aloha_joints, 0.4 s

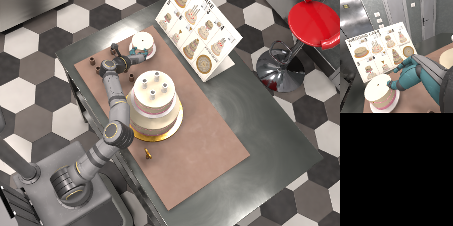R joints 2 61 69 86 51 -61 -12, 596 370 150, 56 67 -49, 75 -66 -3, 16, tips 13 19 104, 13 59 105, 5 36 62. Torso joints 538. Base. Camera 123 -376 1570, 27 28 -92, 83 -55 8
[0.030, 1.057, 1.205, 1.497, 0.898, -1.069, -0.201, 0.20, 0.013, 0.019, 0.104, 0.013, 0.059, 0.105, 0.005, 0.036, 0.062, 0.538, 0.000, 0.000, 0.000]

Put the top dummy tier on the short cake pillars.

[-0.129, 1.192, 1.118, 1.317, 0.827, -1.096, -0.149, 0.20, 0.012, 0.019, 0.104, 0.013, 0.059, 0.105, 0.005, 0.037, 0.062, 0.539, 0.000, 0.000, 0.000]
